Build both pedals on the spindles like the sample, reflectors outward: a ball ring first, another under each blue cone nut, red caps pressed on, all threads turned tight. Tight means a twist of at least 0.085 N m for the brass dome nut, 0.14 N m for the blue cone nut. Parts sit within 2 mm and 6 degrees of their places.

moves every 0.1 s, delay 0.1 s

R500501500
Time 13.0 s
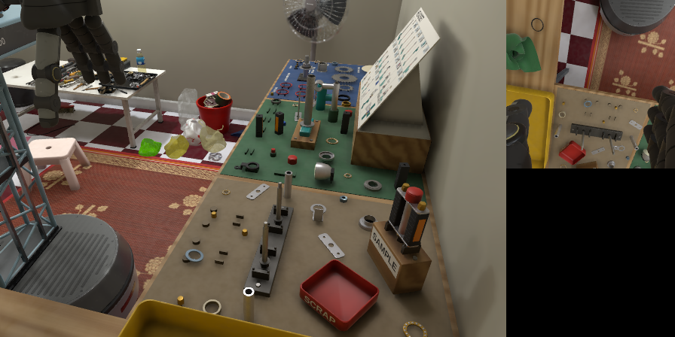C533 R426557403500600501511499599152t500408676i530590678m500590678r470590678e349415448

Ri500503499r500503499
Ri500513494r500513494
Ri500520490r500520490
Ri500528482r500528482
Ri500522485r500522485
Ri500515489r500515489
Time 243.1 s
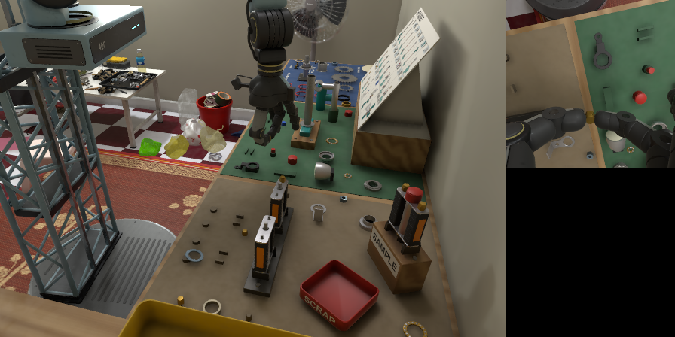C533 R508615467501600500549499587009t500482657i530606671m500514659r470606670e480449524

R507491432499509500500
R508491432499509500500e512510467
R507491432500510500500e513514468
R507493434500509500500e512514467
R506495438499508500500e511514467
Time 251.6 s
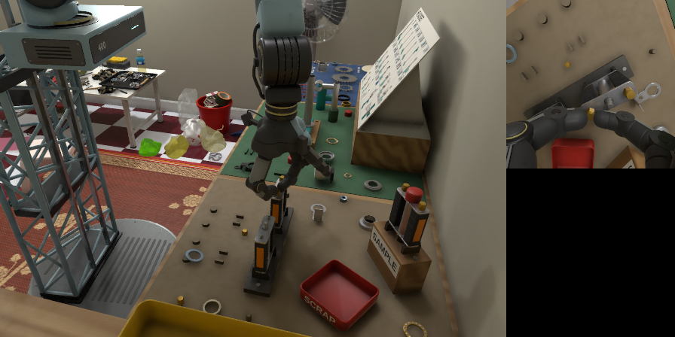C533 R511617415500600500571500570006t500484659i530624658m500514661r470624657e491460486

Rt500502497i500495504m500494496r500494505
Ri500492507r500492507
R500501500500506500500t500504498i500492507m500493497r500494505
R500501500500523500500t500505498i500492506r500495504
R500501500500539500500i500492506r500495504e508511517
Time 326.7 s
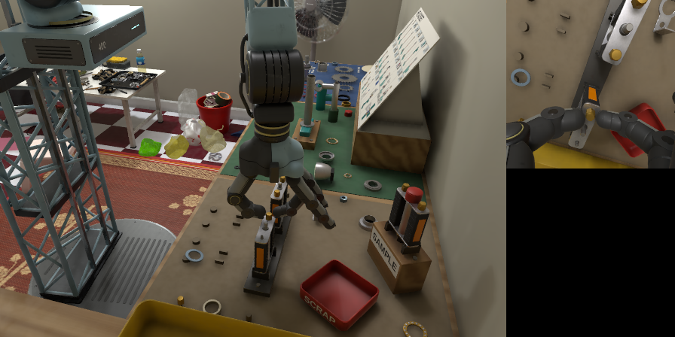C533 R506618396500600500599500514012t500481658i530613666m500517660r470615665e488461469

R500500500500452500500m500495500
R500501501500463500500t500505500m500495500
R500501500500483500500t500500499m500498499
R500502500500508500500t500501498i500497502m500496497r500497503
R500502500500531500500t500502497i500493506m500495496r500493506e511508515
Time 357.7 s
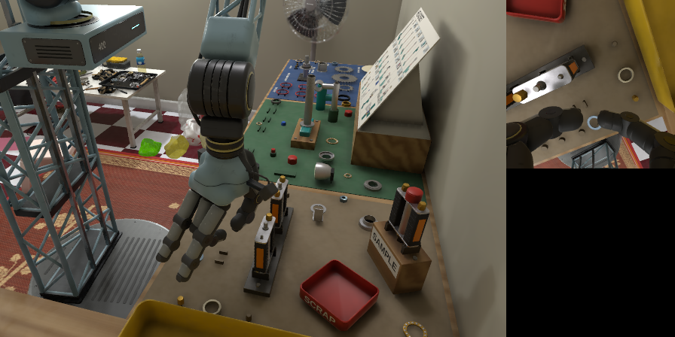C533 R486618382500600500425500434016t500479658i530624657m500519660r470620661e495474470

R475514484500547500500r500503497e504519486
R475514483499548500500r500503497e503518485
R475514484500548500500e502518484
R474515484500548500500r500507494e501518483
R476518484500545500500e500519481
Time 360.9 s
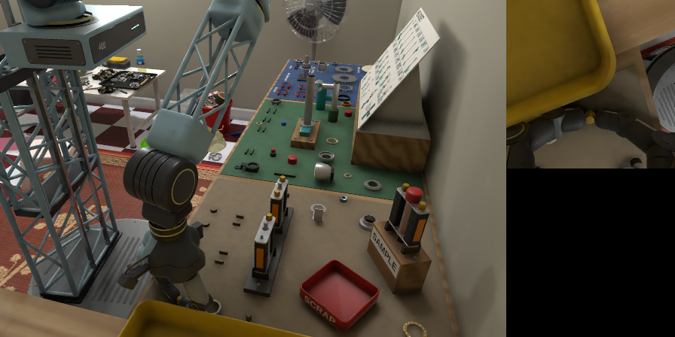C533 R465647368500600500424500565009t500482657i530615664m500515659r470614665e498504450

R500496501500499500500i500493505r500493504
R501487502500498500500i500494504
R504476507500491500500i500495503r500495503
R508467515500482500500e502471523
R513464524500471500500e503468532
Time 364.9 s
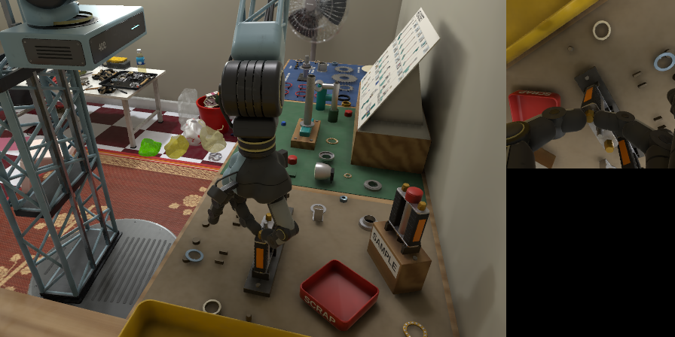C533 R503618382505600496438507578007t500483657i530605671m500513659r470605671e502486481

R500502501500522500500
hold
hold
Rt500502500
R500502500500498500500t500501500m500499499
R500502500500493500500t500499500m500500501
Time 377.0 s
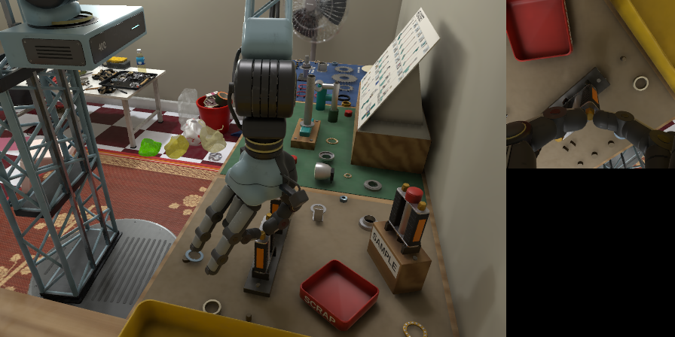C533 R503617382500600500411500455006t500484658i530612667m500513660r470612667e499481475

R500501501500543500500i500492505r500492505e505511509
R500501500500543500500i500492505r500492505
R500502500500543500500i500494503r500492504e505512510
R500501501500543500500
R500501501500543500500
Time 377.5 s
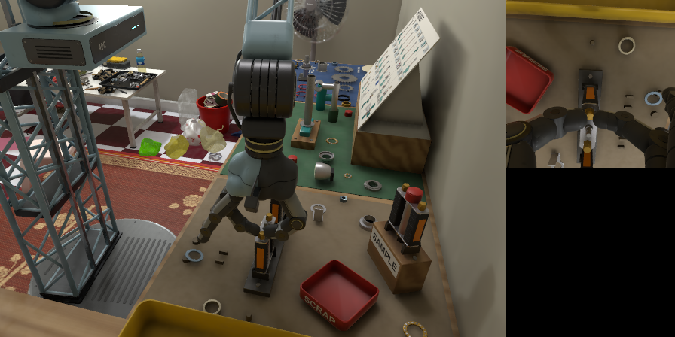C533 R503617382500600500405500533006t500484658i530600674m500513660r470600674e502487479

R500501500500542500500i500497501r500496501e503508506
R500501500500542500500
R501501500500542500500i500497501r500498501e503509506
R500501500500542500500
R500501500500534500500t500504498m500494497e503509507
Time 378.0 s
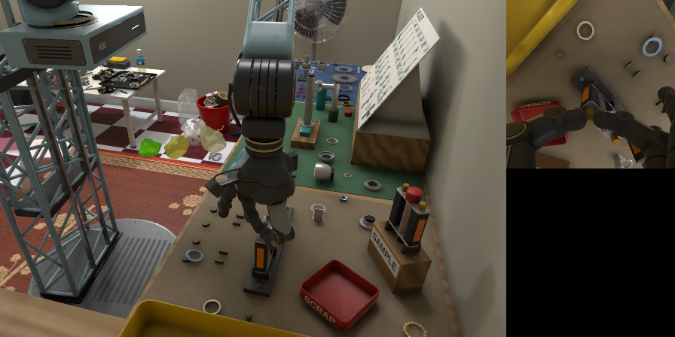C533 R503617382500600500456500590006t500484658i530596676m500513660r470594676e503492483

R500501500500504500500t500501499i500501500m500498499
R500501500500474500500t500499500m500501500
R499501500500460500500e497490495
R499501500500457500500t500498500m500502500
R500501500500458500500t500498500m500502500e497490496
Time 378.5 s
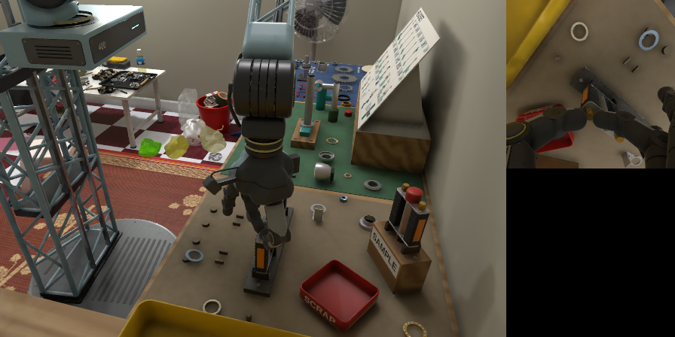C533 R503617382500600500459500591006t500483658i530596676m500513660r470595676e503492483

R500501500500458500500t500497500i500502499m500503500r500502499
R500501499500457500500t500499500i500512494r500512494e496489495
R500501499500457500500i500517490r500519490
R499501500500457500500i500516490r500522486e496489494
R500501500500457500500i500513490
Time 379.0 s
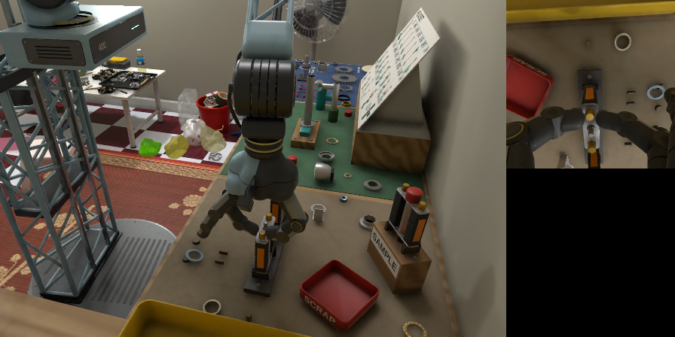C533 R503617382500600500404500527012t500481658i530606671m500516660r470605671e502487479

R500501500500457500500t500501500i500514489m500499500r500513490e495488493
R500501499500457500500t500505500m500496500
R500500499500457500500m500495500e494487492
R500500500500459500500t500505500m500495500
R500501500500474500500t500499500m500495500
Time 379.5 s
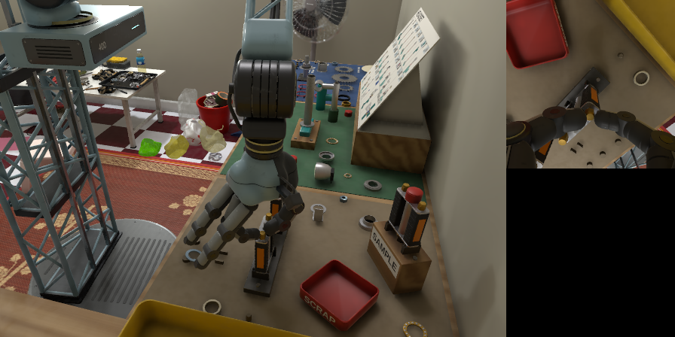C533 R503617382500600500413500450007t500484658i530624657m500514660r470624658e499481475

R500502500500493500500t500501498i500499501m500497498r500499500
R500502500500516500500t500503497i500496504m500495496r500495504e503506506
R500502501500533500500t500505496i500493506m500493495r500493506
R500501501500542500500t500505497i500492507m500493496r500492506e506512510
R500501501500544499500i500490508r500492506
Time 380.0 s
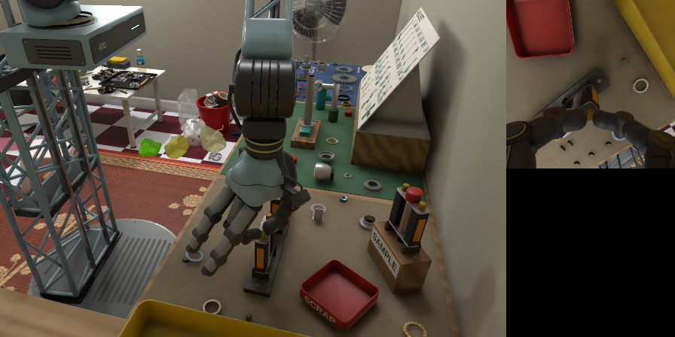C533 R503617382500600500413500451005t500484658i530621660m500512660r470621660e499481475

R500501500500543500500i500492505r500492506e505510510
R500501501500543500500i500494504r500492505
R500501500500543500500i500496503r500492505e505511509
R500501501500543500500i500493504r500492505
R500501500500543500500i500494504r500492505e504510508
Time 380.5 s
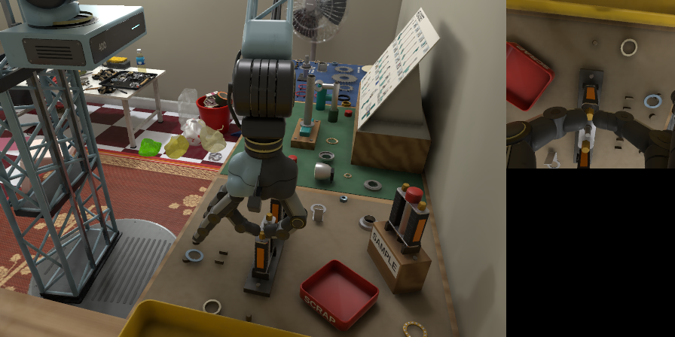C533 R503617382500600500404500528005t500484658i530610669m500512660r470608669e502487479

R500501500500543500500i500498501r500492505
R500501500500542500500t500505498i500497501r500492504e503509507
R500501500500541500500i500499501
R500501501500541500500i500497502e503509506
R501501500500540500500t500504498i500497502m500494497r500498501
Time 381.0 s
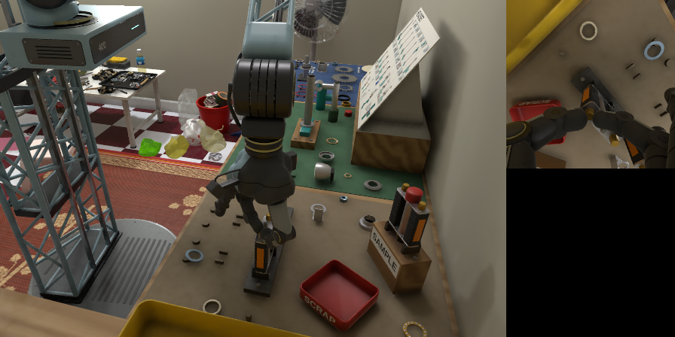C533 R503617382500600500445500584005t500484658i530603673m500512660r470598675e503492483

R500501500500514500500t500502499i500499500m500497499r500501500
R500501500500481500500t500499500m500500499e499497499
R499501500500462500500m500501500
R500501500500458500500t500498500
R499501500500458500500m500502500e497490495
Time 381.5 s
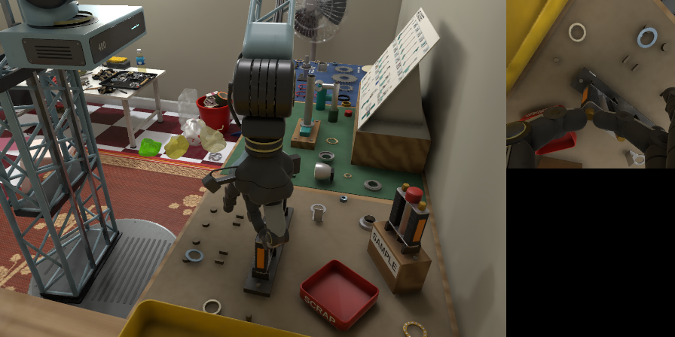C533 R503617382500600500462500593006t500484658i530602673m500513660r470597676e504493483

R499501500500458500500t500498500m500503500
R500502500500458500500i500511493m500503500r500513492
R500501499500457500500i500512492r500514491e496489494
R499501499500457500500i500514490r500516490
R500501500500457500500i500511491r500514491e496490495
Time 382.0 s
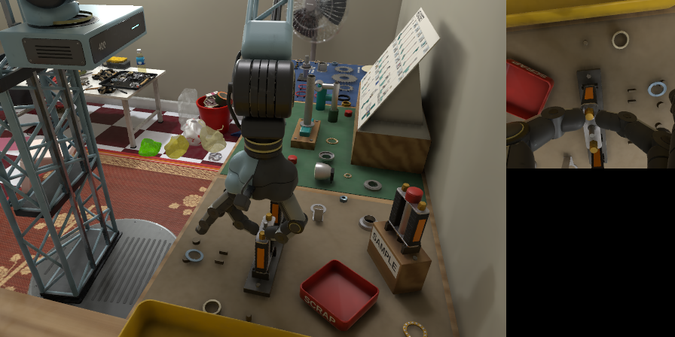C533 R502617382500600500405500532011t500481658i530610668m500516660r470606670e502487480

R500500500500457500500i500509493r500511492
R500501500500457500500t500504500i500508494m500497500r500510492
R500501499500457500500t500505500m500495500e494486492
R501500499500457500500t500505500
R500501500500468500500t500499500m500495500e496492495
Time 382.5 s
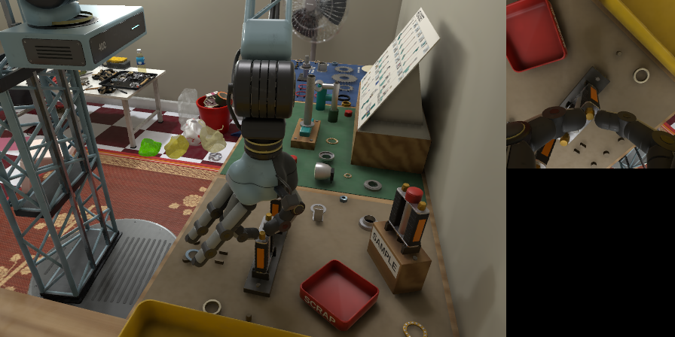C533 R503617382500600500408500462009t500482658i530624658m500515660r470621661e499481475

R500501500500485500500t500501499m500498499
Rt500502498i500498501m500495497r500497502
Rt500505497i500494505m500494496r500492506
Ri500491507r500492506
R500501500500511500500t500506497i500493506m500493496r500492506
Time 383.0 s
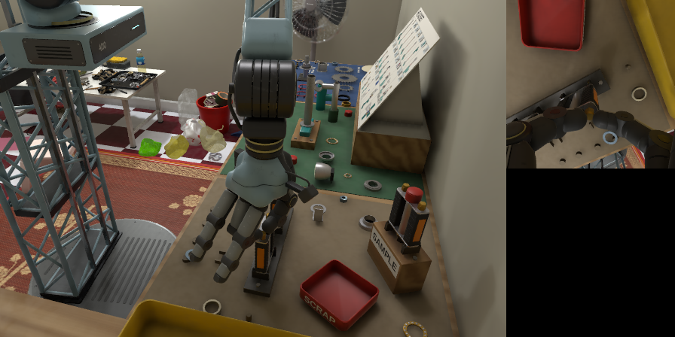C533 R503617382500600500428500431006t500483658i530619662m500513660r470621660e498479474

R500501500500528500500i500495504r500492506
R500501501500540500500i500497502r500492505e506511509
R500502501500544500500m500492496r500492505
R500502500500544500500i500498501r500492505
R500501501500543500500i500498501r500492505e505512510
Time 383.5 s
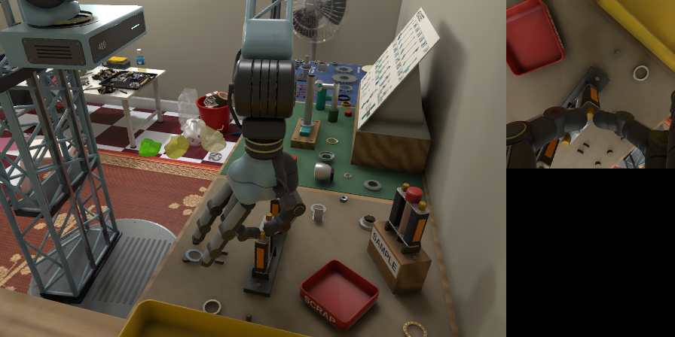C533 R503617382500600500403500474006t500484658i530609669m500513660r470609668e500483477

R500502500500543500500i500497502r500492505
R500501501500543500500i500495503r500491504
R500502500500543500500e504510508
R500502500500543500500i500498501r500495502
R501501501500542500500i500498501
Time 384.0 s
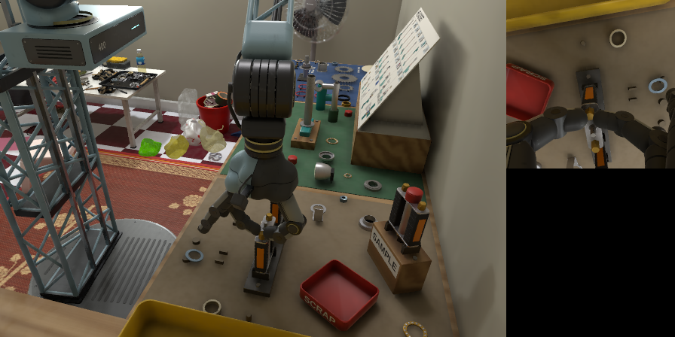C533 R503617382500600500414500551006t500484658i530604673m500513660r470596675e502489481

R500501500500541500500e503509507
R500501500500541500500
R501501501500542500500i500498501
R500501500500527500500t500503499i500499500m500495498e502506504
R500501500500494500500t500501500i500501500m500499500
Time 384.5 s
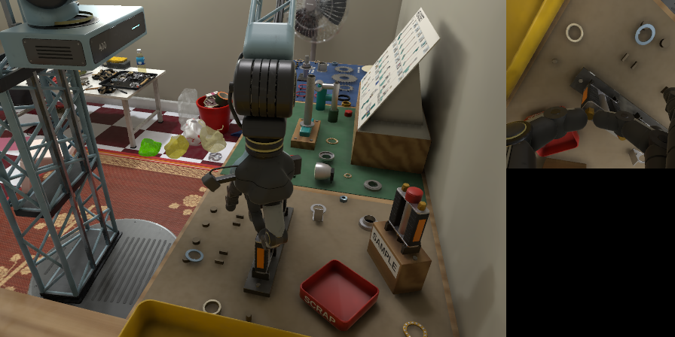C533 R503617382500600500474500597006t500484658i530602673m500513660r470595676e504494484

R500501500500468500500t500499500m500501500
R499502500500459500500i500501500e497490495
R499502500500458500500t500498500i500499500m500502500
R500501500500458500500t500498500i500501499m500502500e497491496
R500501500500457500500t500497500i500500499m500503500
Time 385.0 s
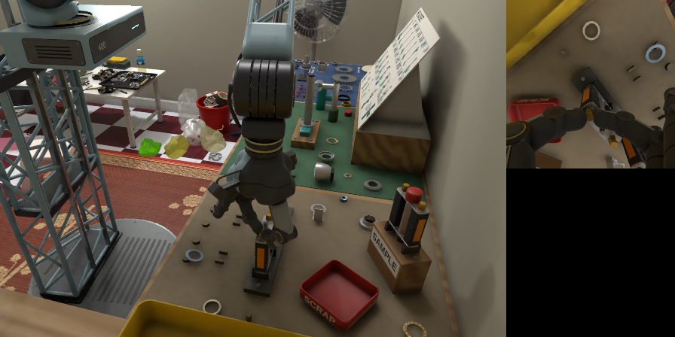C533 R503617382500600500435500576008t500483658i530603674m500514660r470595676e503491482

R499501499500457500500i500503498r500504498e497491496
R500500499500457500500t500499500i500506496r500509496
R500501500500457500500i500513491r500519490
R500501500500457500500i500514490r500520488e495487493
R500500500500457500500t500503500i500516488m500498500r500521485
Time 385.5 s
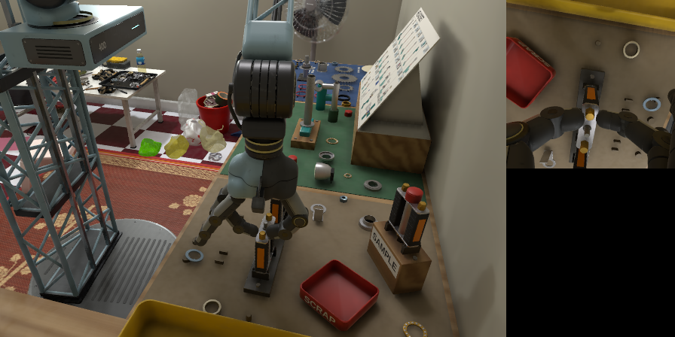C533 R503617382500600500401500515013t500480658i530607671m500517661r470600673e501486479

R500501500500457500500t500506500m500494500e495489493
R500501499500457500500
R500501500500462500500t500502500m500494500
R500501500500479500500t500500499m500498498
R500501500500500500500t500502497i500498502m500495496r500498502e501501502
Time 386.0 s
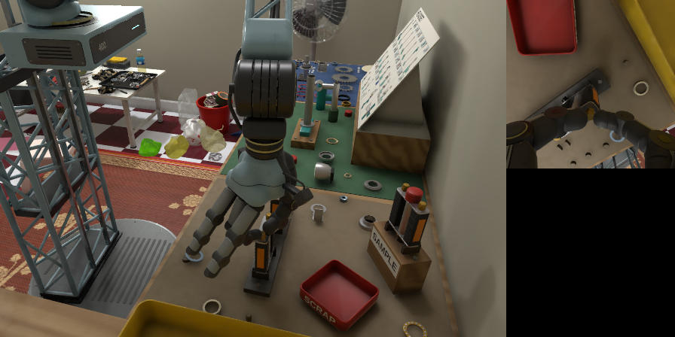C533 R503617382500600500424500435006t500484659i530625657m500513661r470624657e498480474

R500502500500522500500i500495504r500495504e504507507
R500501500500537500500t500504498i500493506m500495498r500493506
R499501501500543500500i500493506m500494497r500493506e505510510
R500501500500543500500t500504498i500492506m500493497r500492506
R501501501500543500500t500505497i500492506r500492506e505511509
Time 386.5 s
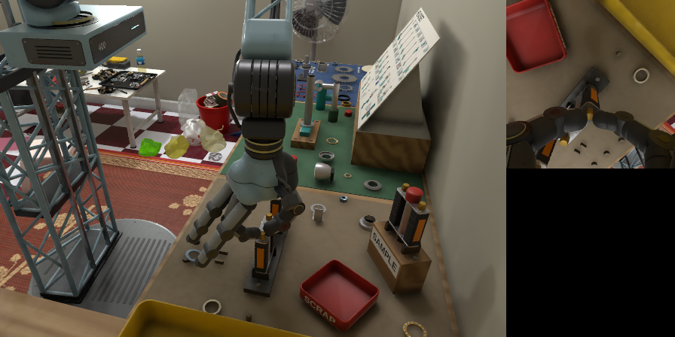C533 R502617382500600500405500470005t500484658i530618662m500512660r470619662e500483477

R500502500500543500500
R500502501500543500500i500493505m500492496r500492505e505512509
R500501501500543500500
R500502501500543500500r500494504e504510508
R500502500500543500500i500499501r500494503
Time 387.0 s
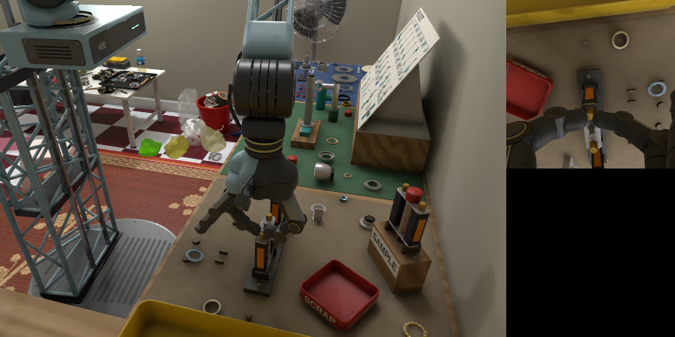C533 R503617382500600500408500540005t500484658i530609669m500512660r470608670e502489481

R500501500500542500500e503509506
R501501500500541500500
R501501501500541500500i500501499r500496502e502507505
R501501500500534500500t500504498i500501499m500494497
R500501500500505500500t500501499i500501499m500498499r500499500e500500501
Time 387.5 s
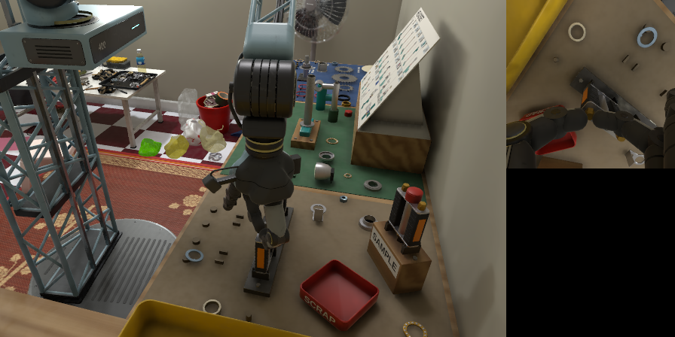C533 R503617382500600500470500595005t500484658i530606672m500512660r470600674e504494484

R500501500500474500500t500499500i500502499m500501500r500502499e499496499
R499501500500460500500
R499502500500458500500t500499500m500501500e497490495
R499501500500458500500t500498500m500502500
R500501500500458500500t500497500m500503500e497491495
